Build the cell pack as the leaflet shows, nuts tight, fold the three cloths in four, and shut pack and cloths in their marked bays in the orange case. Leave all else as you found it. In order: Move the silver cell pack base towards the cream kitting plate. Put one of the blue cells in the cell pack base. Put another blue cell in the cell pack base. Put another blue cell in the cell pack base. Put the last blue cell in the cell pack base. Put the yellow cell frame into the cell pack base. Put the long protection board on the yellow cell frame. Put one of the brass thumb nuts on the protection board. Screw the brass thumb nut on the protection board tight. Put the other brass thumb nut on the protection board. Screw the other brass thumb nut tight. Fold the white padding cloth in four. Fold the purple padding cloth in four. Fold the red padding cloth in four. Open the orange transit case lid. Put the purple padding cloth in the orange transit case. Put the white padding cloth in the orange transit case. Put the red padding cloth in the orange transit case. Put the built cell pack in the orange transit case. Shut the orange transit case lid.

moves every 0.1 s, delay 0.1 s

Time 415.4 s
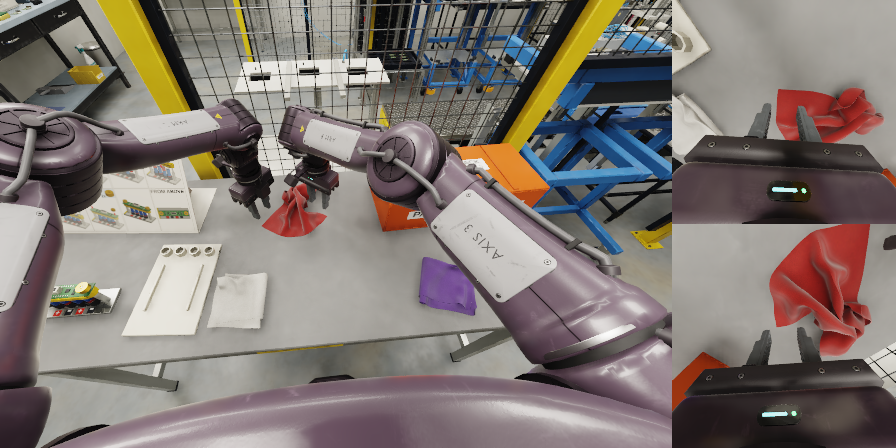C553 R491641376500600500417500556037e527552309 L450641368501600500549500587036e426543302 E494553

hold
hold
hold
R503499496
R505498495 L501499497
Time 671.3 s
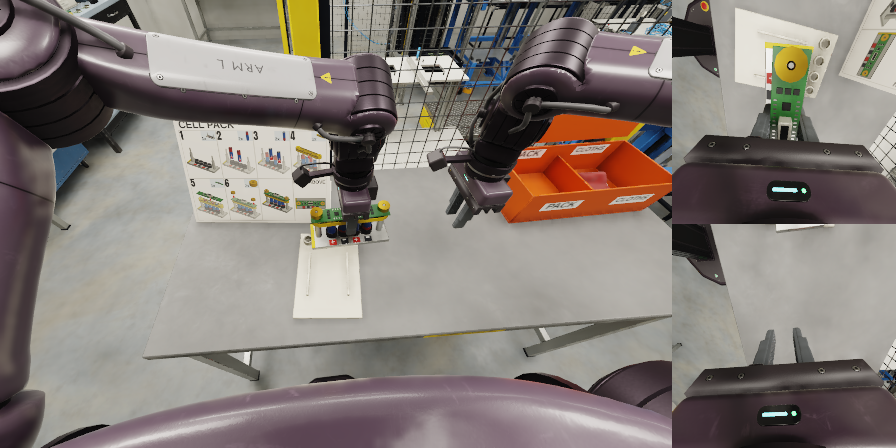C553 R564603330500600500488500599025e615521278 L510609332500600500488500599031e446518297 E494553

B502495500
B501495500
B501495500
B502495500
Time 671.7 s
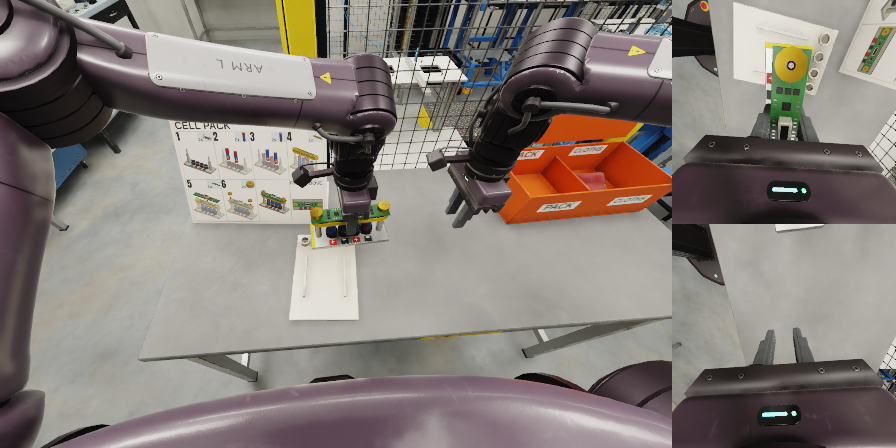C553 R564603330500600500488500599025e615521278 L510609332500600500488500599031e446518297 E494553

B502495500
B502495500
B502495500
B501495500
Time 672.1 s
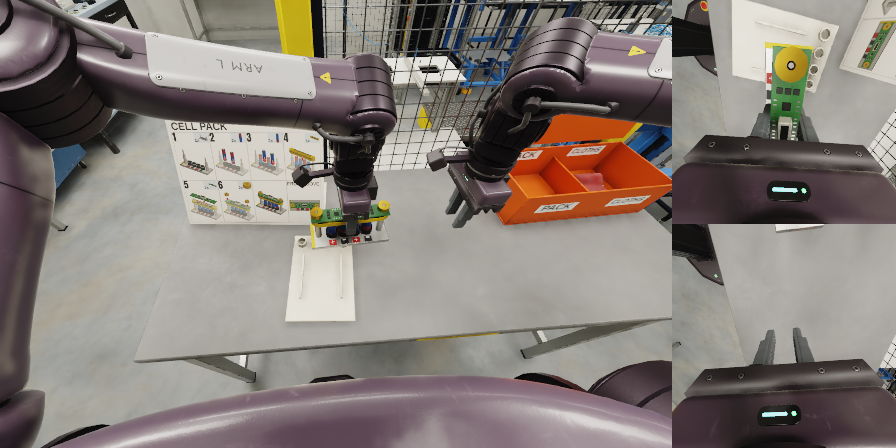C553 R564603330500600500488500599025e615521278 L510609332500600500488500599031e446518297 E494553

B501495500
B501496500
B502496500
B502496500
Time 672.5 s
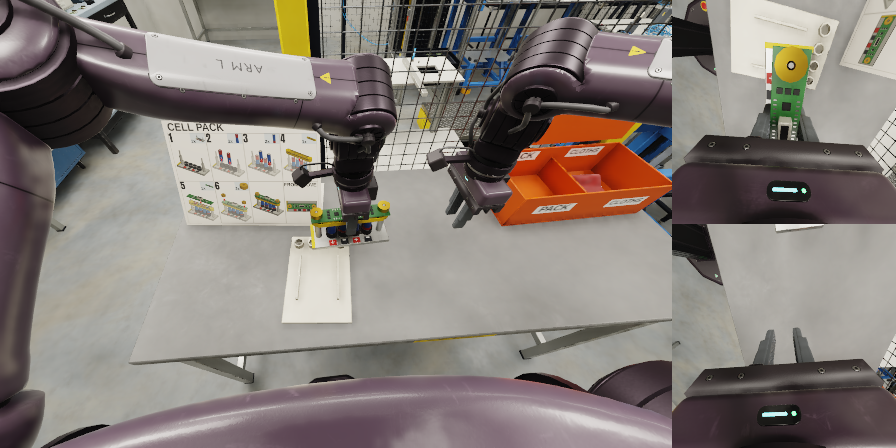C553 R564603330500600500488500599025e615521278 L510609332500600500488500599031e446518298 E494553

B501496500
B501496500
B501496500
B501497500
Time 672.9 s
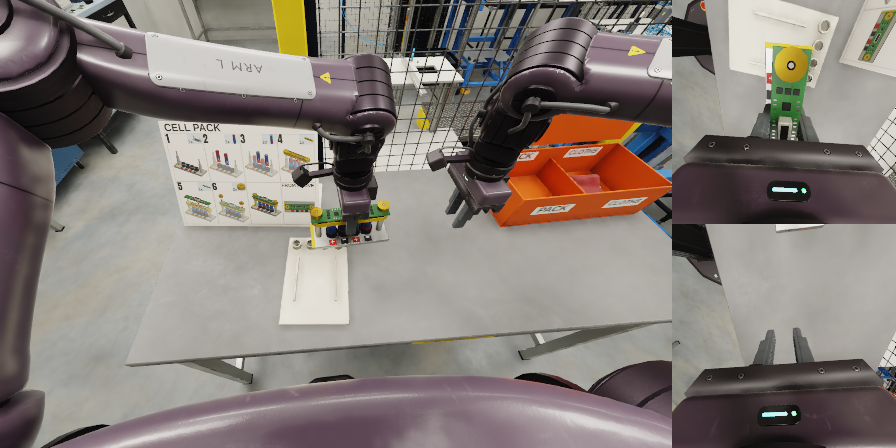C553 R564603330500600500488500599025e615521278 L510609332500600500488500599031e446518297 E494553

B501497500
B501497500
hold
B501498500
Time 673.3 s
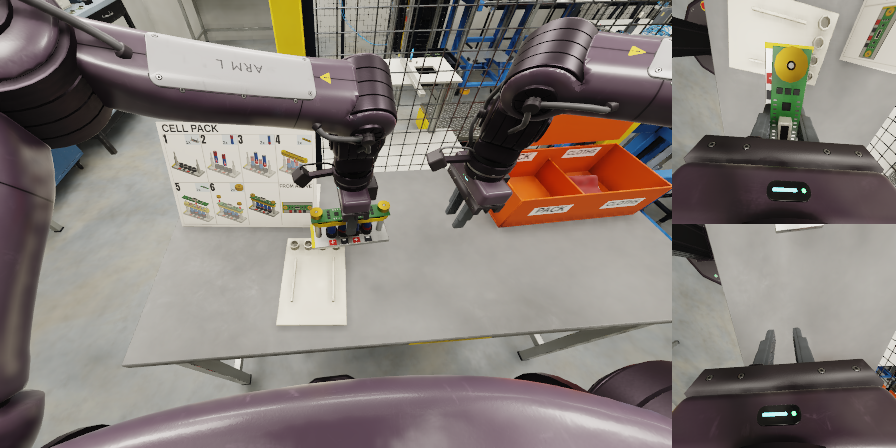C553 R564603330500600500488500599025e615521278 L510609332500600500488500599031e446518297 E494553

hold
B500498500
hold
hold
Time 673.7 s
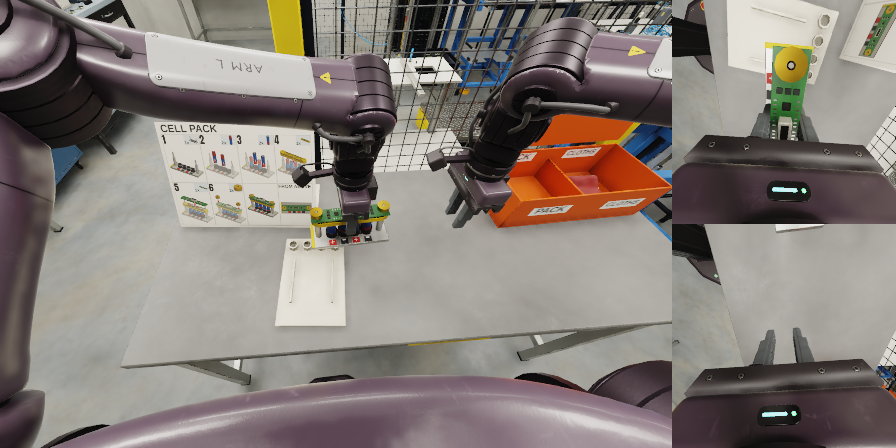C553 R564603330500600500488500599025e615521278 L510609332500600500488500599031e446518297 E494553

hold
B501499500
B502497500
B502494500
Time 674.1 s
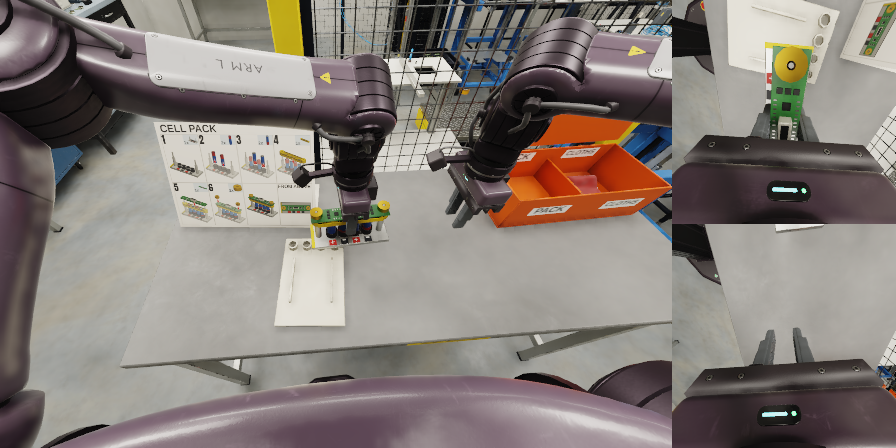C553 R564603330500600500488500599025e615521279 L510609332500600500488500599031e446518297 E494553

B502494500
B501495500
hold
hold
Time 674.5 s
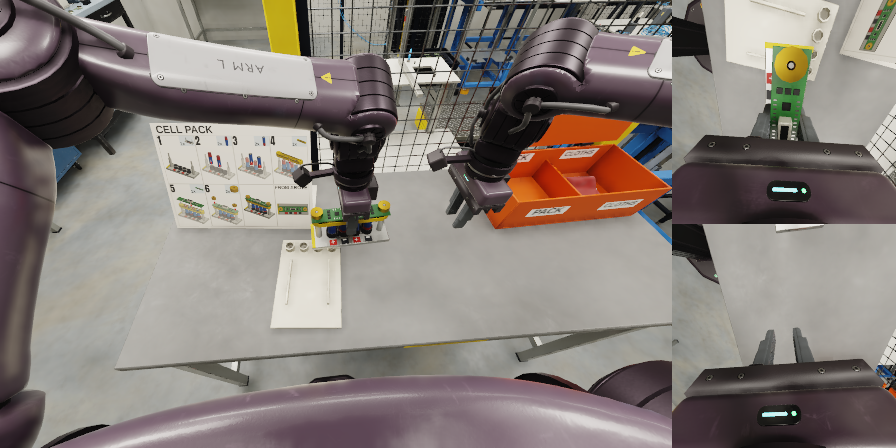C553 R564603330500600500488500599025e614521278 L510609332500600500488500599031e445518297 E494553

hold
B501500500
B501499500
B501498500
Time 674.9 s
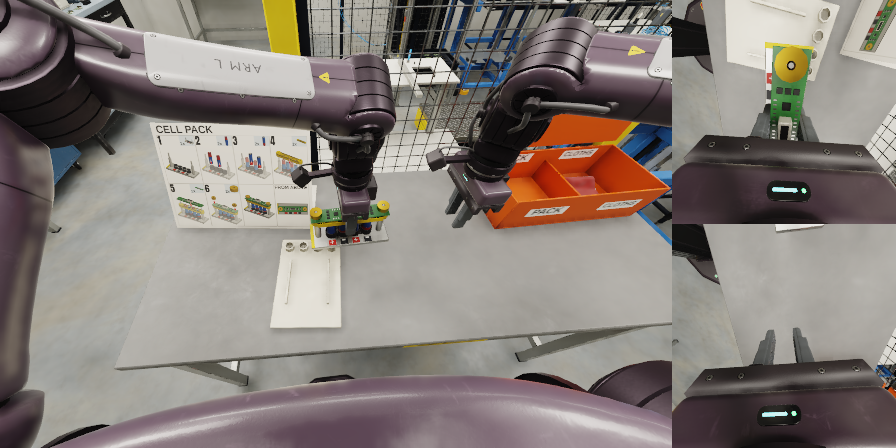C553 R564603330500600500488500599025e615521279 L510609332500600500488500599031e446518298 E494553

B501497500
hold
B500498500
B501497500
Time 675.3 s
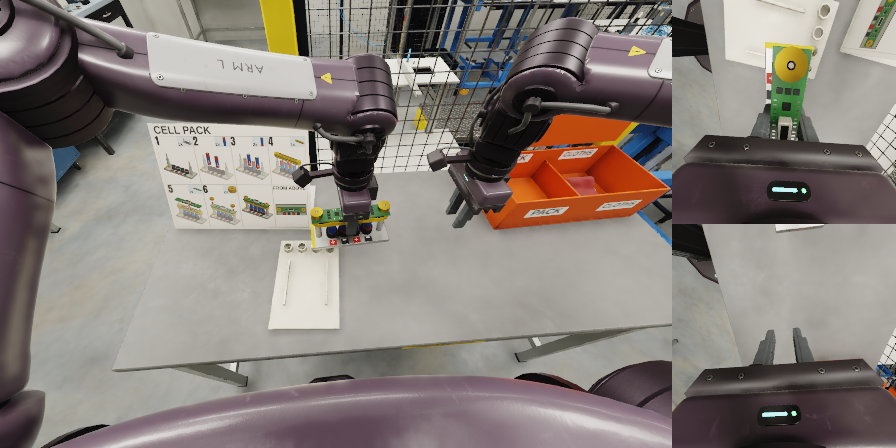C553 R564603330500600500488500599025e615521278 L510609332500600500488500599031e445518297 E494553

B501496500
B501496500
L500498499 B501497500
B502496500
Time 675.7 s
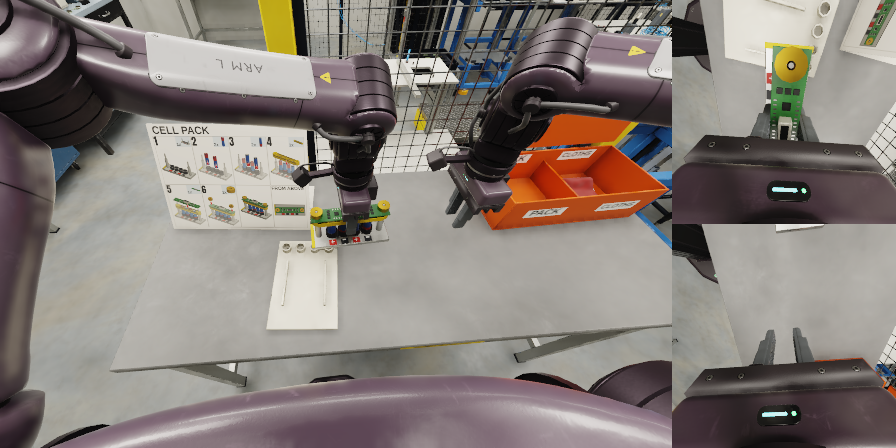C553 R564603330500600500488500599025e615521278 L510609332500600500488500599031e446518297 E494553

B501496500
B501496500
B501496500
B502495500
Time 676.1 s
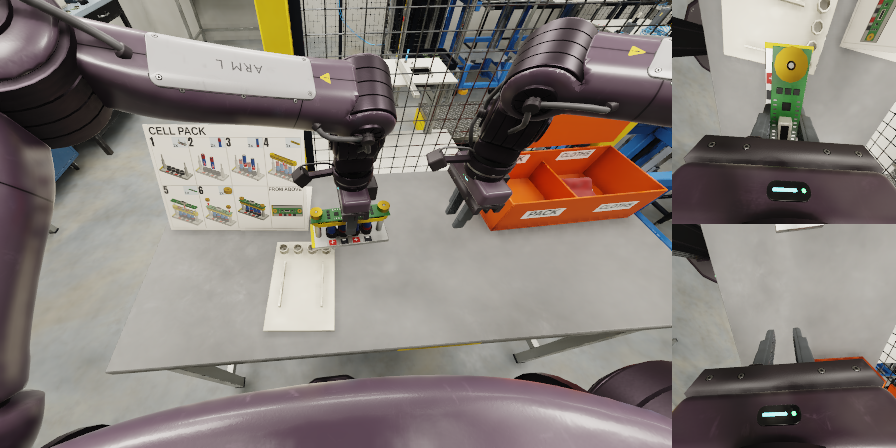C553 R564603330500600500488500599025e615521278 L510609332500600500488500599031e446518297 E494553

B502495500
B502495500
B501495500
B501495500
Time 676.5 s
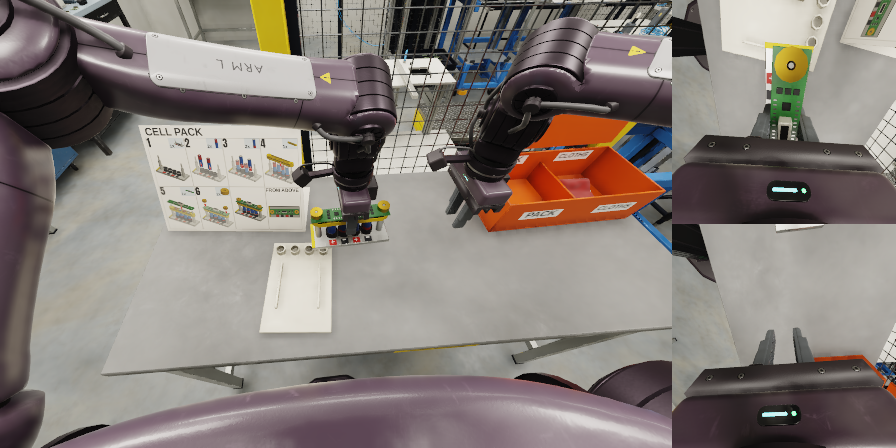C553 R564603330500600500488500599025e615521278 L510609332500600500488500599031e446518297 E494553

B502495500
B502495500
B502495500
B502495500
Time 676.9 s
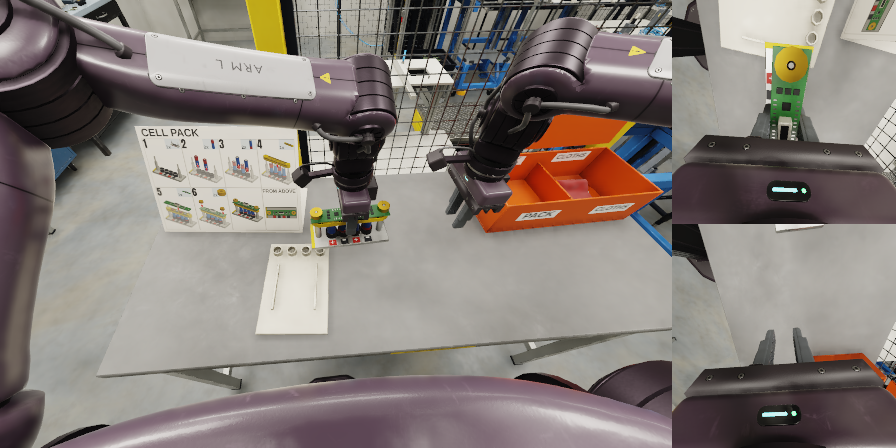C553 R564603330500600500488500599025e615521278 L510609332500600500488500599031e446518297 E494553

B502495500
B501495500
B501495500
B501495500
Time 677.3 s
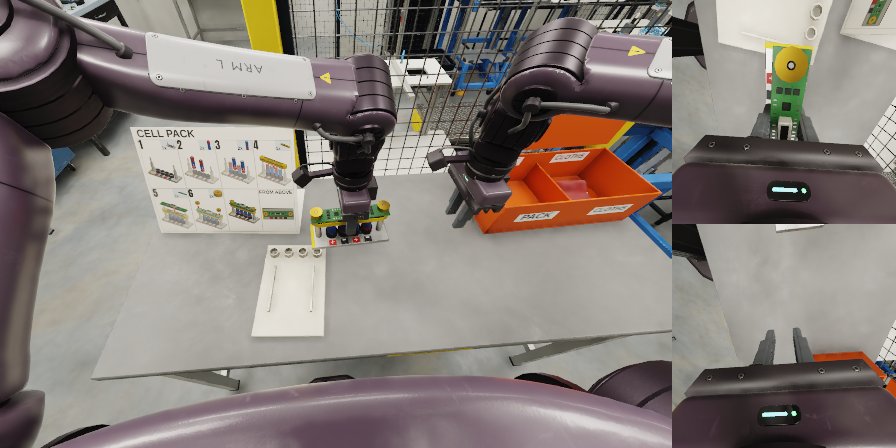C553 R564603330500600500488500599025e615521278 L510609332500600500488500599031e446518297 E494553

B502495500
B502496500
B501496500
B501496500
